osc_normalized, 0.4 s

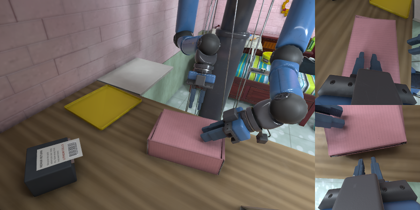R 422 -74 911, 42 2 -91, 5 -100 0, 20. L 551 -12 904, 2 -74 -67, -100 -2 0, 20. Base. Camera 992 -31 1300, -77 -26 -58, -35 93 5

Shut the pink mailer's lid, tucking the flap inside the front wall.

[0.000, 0.000, 0.000, 0.000, 0.000, 0.000, 0.57, 0.027, -0.002, -0.102, 0.065, 0.010, 0.035, 0.57, 0.000, 0.000, 0.000]
